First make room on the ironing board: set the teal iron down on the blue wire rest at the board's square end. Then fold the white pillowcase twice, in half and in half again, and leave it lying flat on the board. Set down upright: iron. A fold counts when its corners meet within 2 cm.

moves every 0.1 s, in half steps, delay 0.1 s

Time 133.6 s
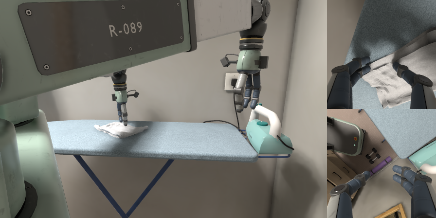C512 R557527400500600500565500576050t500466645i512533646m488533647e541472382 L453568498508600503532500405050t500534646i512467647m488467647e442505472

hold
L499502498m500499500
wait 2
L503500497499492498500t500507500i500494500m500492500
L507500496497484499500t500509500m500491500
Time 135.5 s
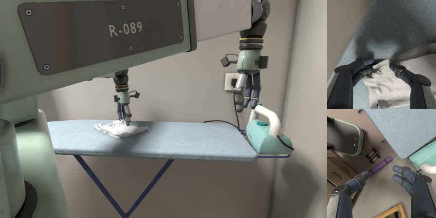C512 R557527400500600500565500576050t500466645i512533646m488533647e541472382 L455569497508600503548499412035t500527644i512476646m488474645e443506471

L499490498t500501501i500499501m500500501
L501478497t500504501i500495501m500497501
L497466499t500506501i500492501m500494501
L495460497500496500500t500506501i500492500m500494500
L482460495500490500500
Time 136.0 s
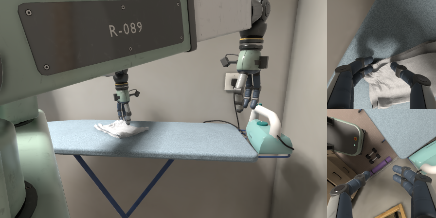C512 R557528400500600500565500576050t500466645i512533646m488533647e541472382 L455567497508600503548499412041t500530645i512473647m488472647e443504471

L466462492500482500500i500497500
L454466488500476500500
L449470487500472500500
L455474490500476500500
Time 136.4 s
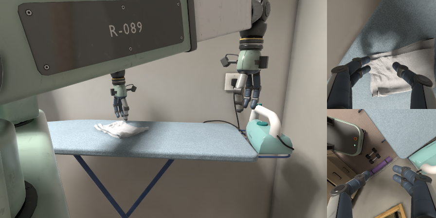C512 R557527400500600500565500576050t500466645i512533646m488533647e541472382 L450560496508600504556499417049t500534646i512467647m488468646e438499469

L463480491500480500500
L475486494
hold
L495496497
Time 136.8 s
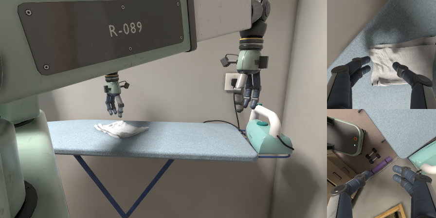C512 R557527400500600500565500576050t500466645i512533646m488533647e541472382 L444558495507600505564499423049t500534646i512467647m488467646e434497467

L499498498500498500500
hold
hold
L497498497
